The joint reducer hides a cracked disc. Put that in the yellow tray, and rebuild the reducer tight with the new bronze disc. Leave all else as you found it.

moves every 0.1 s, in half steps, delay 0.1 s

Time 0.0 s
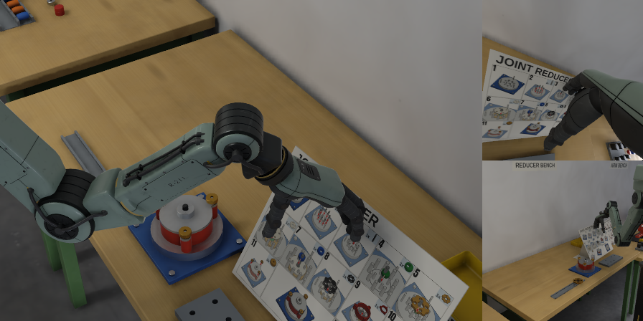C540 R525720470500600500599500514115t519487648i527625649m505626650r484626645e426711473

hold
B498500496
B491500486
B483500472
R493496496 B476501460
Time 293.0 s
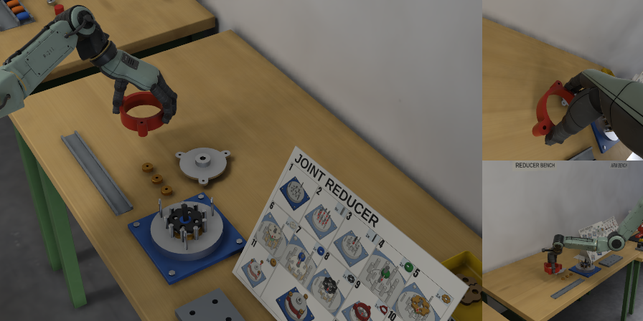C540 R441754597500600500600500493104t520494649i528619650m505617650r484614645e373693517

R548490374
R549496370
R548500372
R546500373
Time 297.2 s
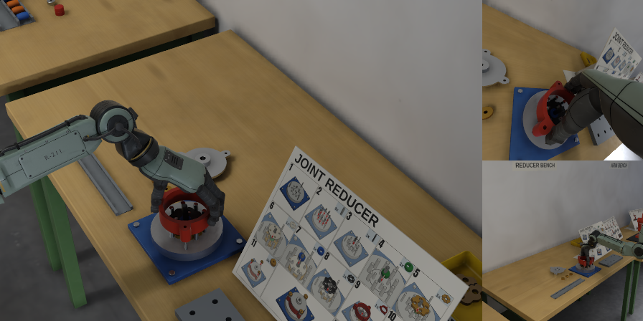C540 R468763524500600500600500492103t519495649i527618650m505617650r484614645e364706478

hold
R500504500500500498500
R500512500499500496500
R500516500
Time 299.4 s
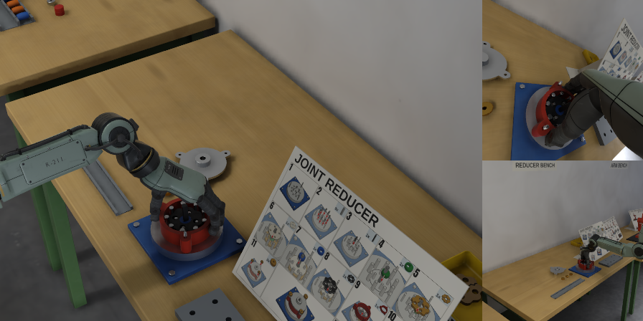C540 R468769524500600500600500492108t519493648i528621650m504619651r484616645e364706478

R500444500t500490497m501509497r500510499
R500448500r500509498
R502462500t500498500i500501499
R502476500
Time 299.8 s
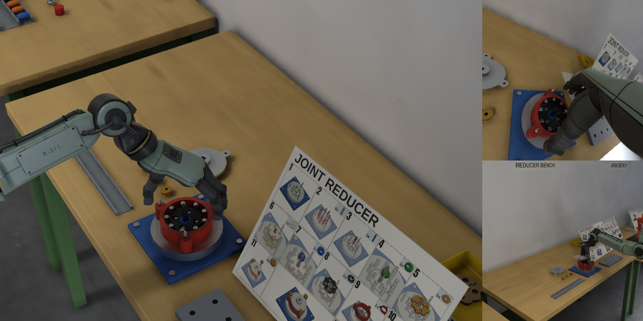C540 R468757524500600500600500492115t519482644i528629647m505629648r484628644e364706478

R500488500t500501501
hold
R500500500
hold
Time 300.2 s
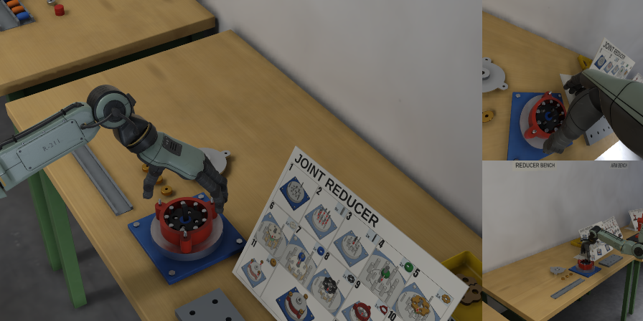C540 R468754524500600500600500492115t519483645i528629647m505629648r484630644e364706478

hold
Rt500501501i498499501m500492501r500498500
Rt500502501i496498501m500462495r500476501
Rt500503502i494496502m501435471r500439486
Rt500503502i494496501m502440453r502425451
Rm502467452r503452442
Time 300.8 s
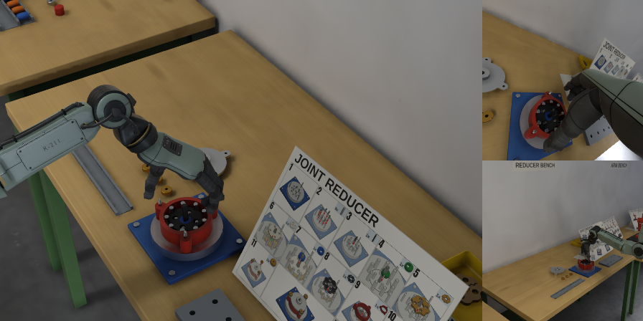C540 R468754524500600500600500492103t519484646i523627648m505586639r483598643e364706478

Rr502483460
hold
Rm501499496r500499493
Rr500500494
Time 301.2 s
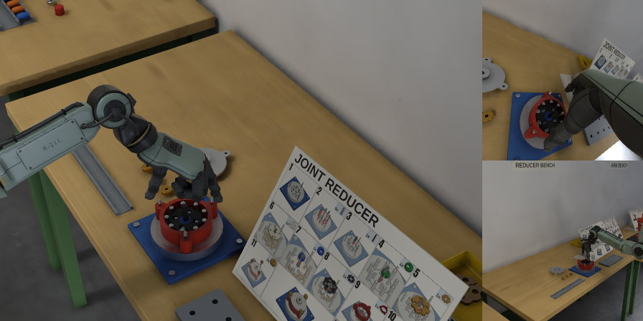C540 R468754524500600500600500492083t519487647i520625648m507553592r486548585e364706478

Rm500500499
hold
hold
R501500511500498500500t500504501i500493501
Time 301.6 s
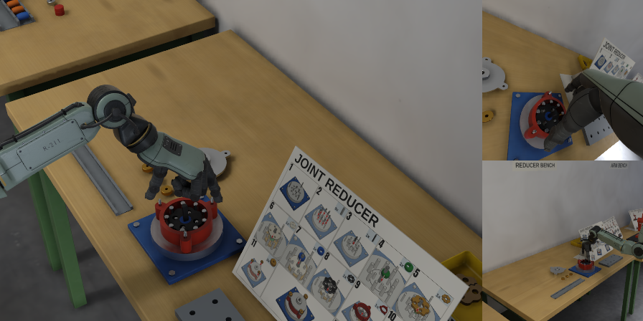C540 R468754524500600500600500492083t519487647i520625648m508553590r486548579e364706478

R503500521500494500500t500507502i500490502
R506498541500486500500t500510501i500489501
R507498562500480500500t500510500i500490500
R510498583500474500500t501508500i500490500
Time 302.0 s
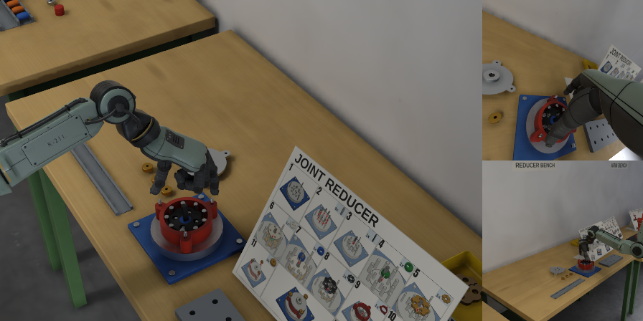C540 R469754531500600499600500500069t519495649i520612650m508553590r486548579e366706480

R512498600502468500500t501505499i500490500
R514496611502464500500t500504499i500490500
R515496613502462500500t500507500i500489500
R515498613502462500500t500509500i500489500
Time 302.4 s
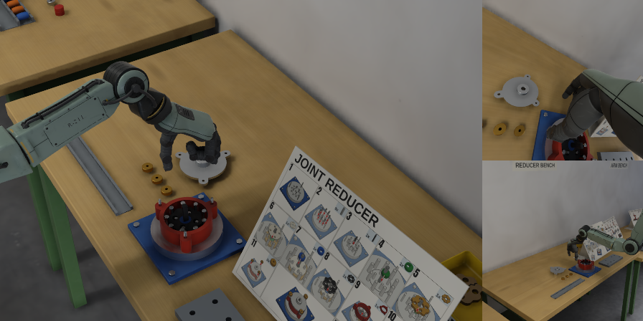C540 R472753553499600499597501525053t520504649i520599650m508553590r486548579e375703488

R513504608502464499500t500510500i500494500
R511524589502470499500t500510500i500495500
R508544566502478500500t500510500i500496500
R505558540502486500500t500510500
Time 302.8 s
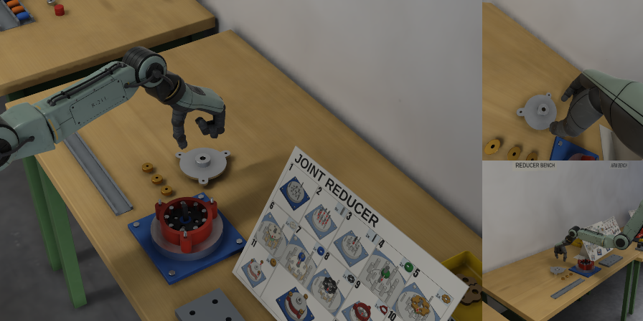C540 R474757575499600498588501548036t520516649i520590650m508553590r486548579e385697499

R502562519t500509498i501488498m500500499r500501499
R501548506502498499500t500499500i500499500m501500500r500501500
R500530500t499500500i499502500m500500501r500500501
R500514498502500499500t500500501m500500501
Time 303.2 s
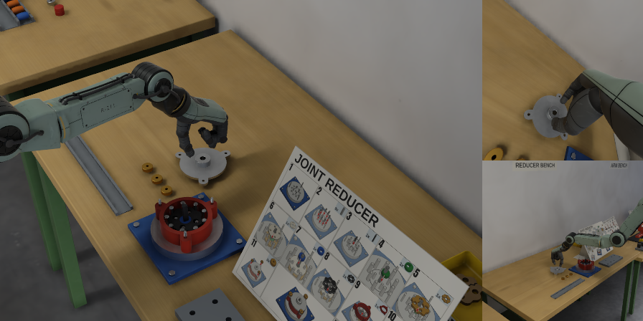C540 R475768580499600499585501552026t520523649i520585650m508552589r486549579e389694504

Rt500502500
hold
hold
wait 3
R500508500
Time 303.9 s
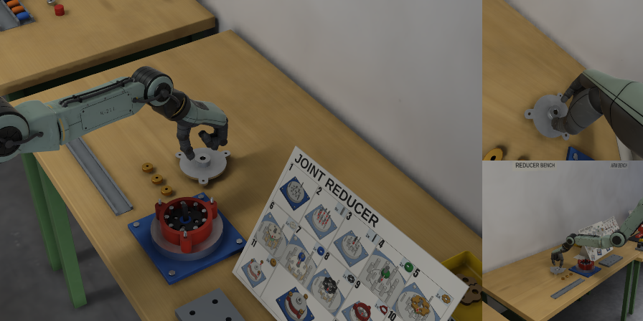C540 R475770579500600500585501552026t520525649i519587650m508552590r486548580e389694504

R500516498
R500520498
R500522500
R500520500
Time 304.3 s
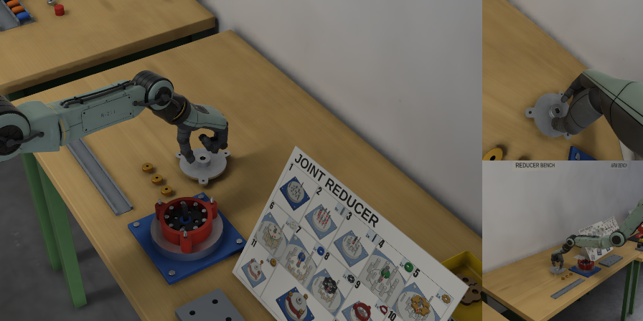C540 R475773579499600500585501552026t520525649i519587650m508552590r486548580e390694504

R498516500
R498510500
hold
hold
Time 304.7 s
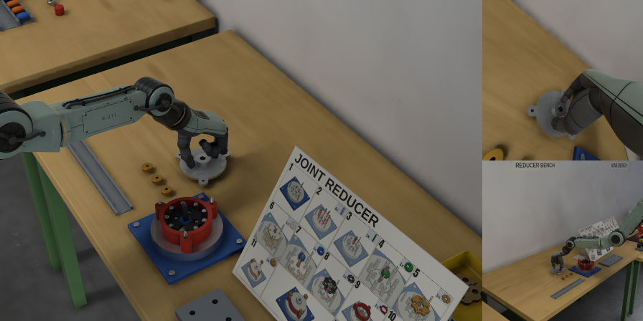C540 R475776579500600500585501552026t520525649i519587650m508552590r486548580e391693505

Rt500502500i500499500
Rt500506500i501496500
Rt500509500i501492501
Rt500510500i501490501
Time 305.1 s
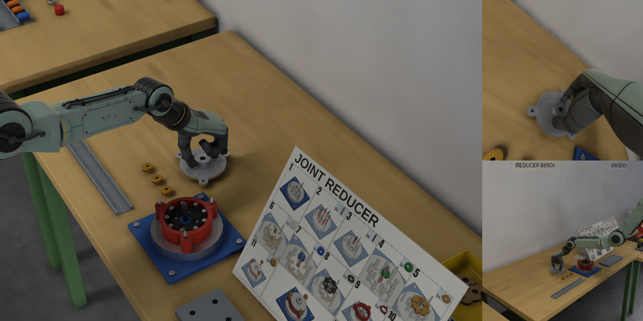C540 R475776579500600500585500552022t520528649i520586650m508552590r486548580e390693505

Rt500499500i501489500
Rt501507498i501494498m500500498r500500499
Rt501515495i502487495m500499496r500500496
Rt502523494i503483494
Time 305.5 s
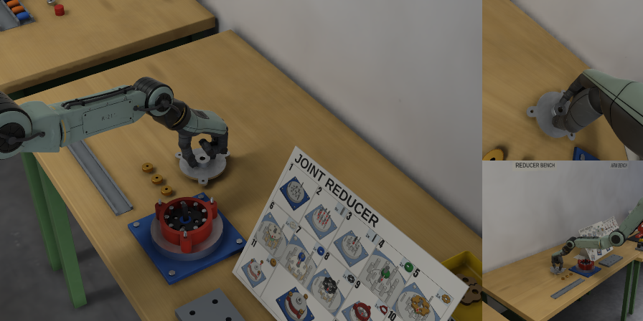C540 R475776579500600500585500552018t520529649i520580650m508552589r486548579e390693505

Rm500500496r500500496
R500500500i503482495m500500496r500500497
R500494500m500500496r500500497
R502486500m500500496r500501497
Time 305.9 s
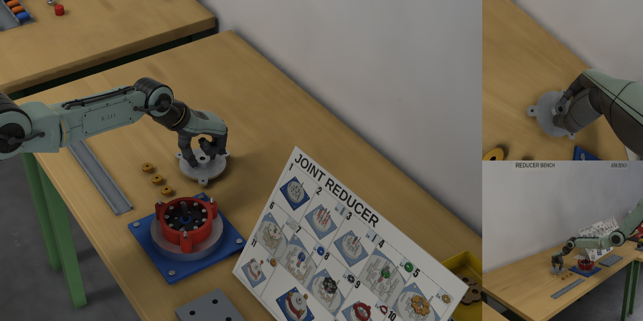C540 R475776579500600500585500552016t520531649i521580650m508552583r486548574e390693505

R502476500m500500496r500501497
R500472500
R500478500t502518496i502485496m500500497r500501497
Rt502520495i502483495m500501497r500501497
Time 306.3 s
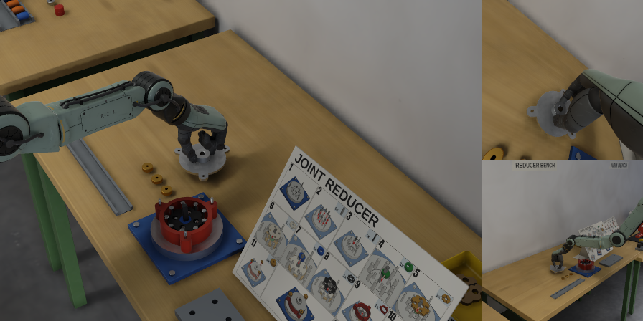C540 R475772579500600500585501552016t520531649i521581650m508552579r486549571e389694504

Ri502481495
Rt502520494m500502498r500502498
R500496500
R500486500
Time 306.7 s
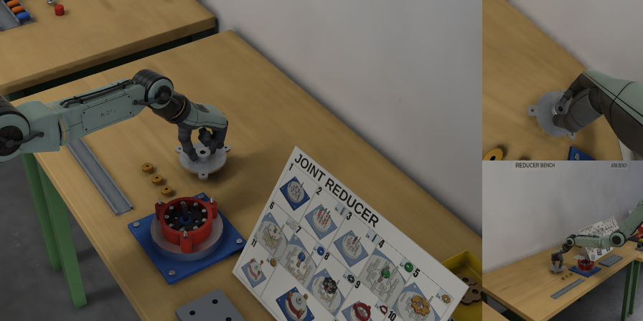C540 R475771579499600499585501552016t520532648i520581650m508554576r486551567e389694504

R498472500
R499448498
R498428491
R497416470
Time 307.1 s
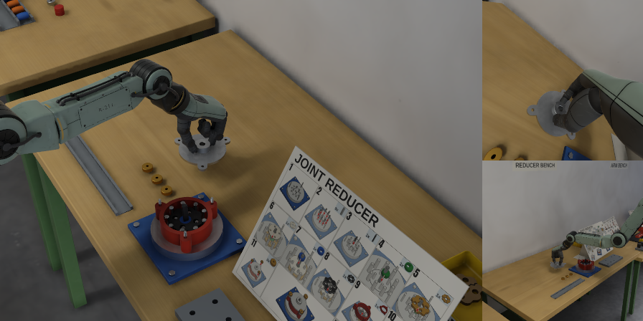C540 R475763579500600500585500552016t520532648i520581650m508554575r486552567e388695503

R494416447
R492434416
R488458390500502502500
R486482373
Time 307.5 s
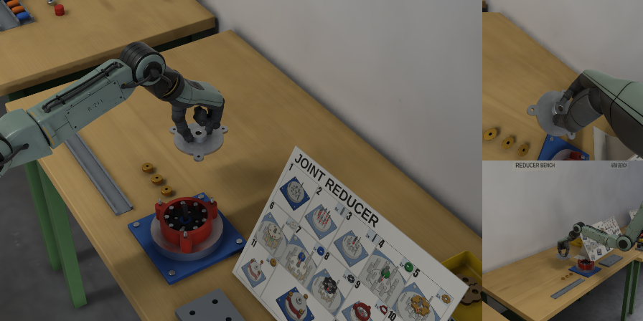C540 R474748568500600500585500552016t520532648i520581650m508554575r486552567e383699495

R485496369498502501500
R484500374498504501500
R486500383
R490502405
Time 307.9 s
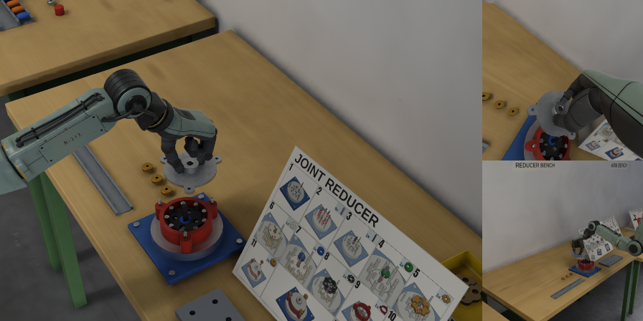C540 R470746537500600500587500550016t520532648i520581650m508554575r486552567e372705481

R492504430
R495510460
R498514483
R499510494500502500500
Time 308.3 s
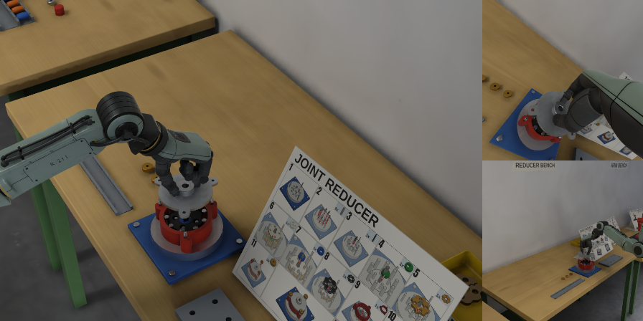C540 R469747524500600500587501550016t520532648i520581650m508554575r486552567e366706476

hold
hold
R498498500
hold
hold
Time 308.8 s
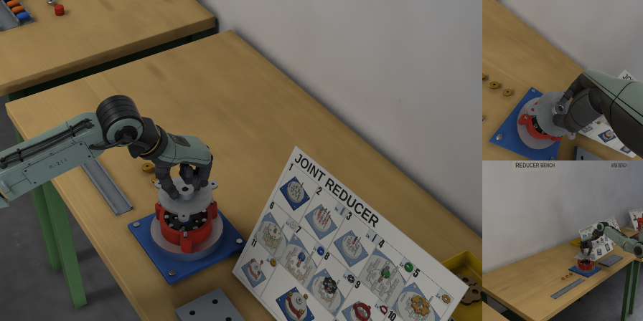C540 R468748523500600500587500549016t520532648i520581650m508554575r486552567e365706475

hold
R498502501500496500500
R496506501500492500500
R496510501
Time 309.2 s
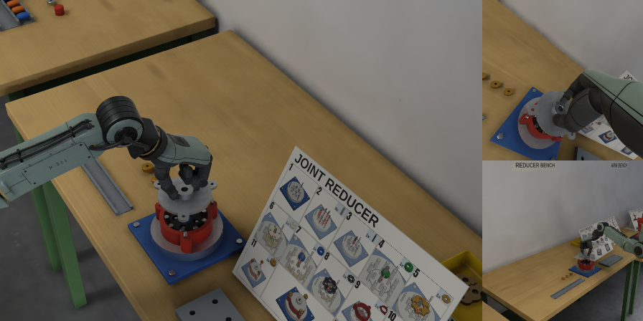C540 R468749524500600500586501551016t520532648i520581650m508554575r486552567e365706475

R498510501
R500508500
R500504500
R500504500
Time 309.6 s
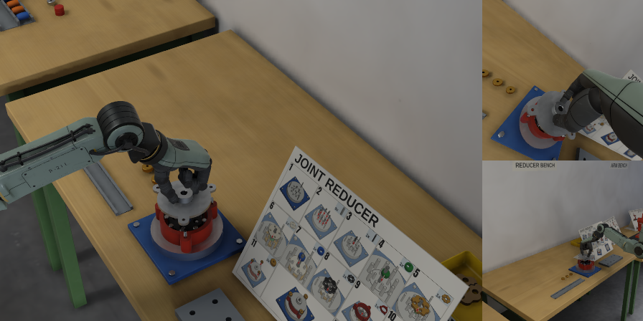C540 R468751524499600500585501552016t520532648i520581650m508554575r486552567e365706475

R498504500
R498504500
R500502500
hold
